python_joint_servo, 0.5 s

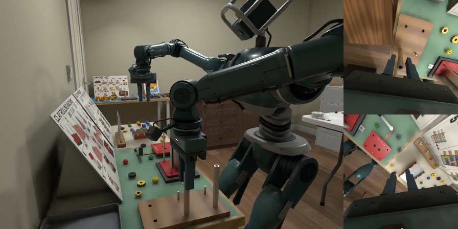R joints 129 47 -125 101 -66 82 -16, 455 -250 226, 0 0 -100, 87 -50 0, 26. L joints 111 56 -123 101 -81 73 41, 461 305 105, 0 0 -100, 1 -100 0, 28. Torso joints 365. Base. Camera 633 746 372, -29 -93 -22, -95 30 -1
right.servo_j([2.252, 0.825, -2.181, 1.770, -1.144, 1.422, -0.278])
right.gripper.move(0.026)
left.servo_j([1.943, 0.976, -2.149, 1.761, -1.408, 1.275, 0.708])
left.gripper.move(0.028)
torso.move(0.365)
base.move(0.000, 0.000, 0.000)

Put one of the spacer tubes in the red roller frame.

left.gripper.move(0.000)
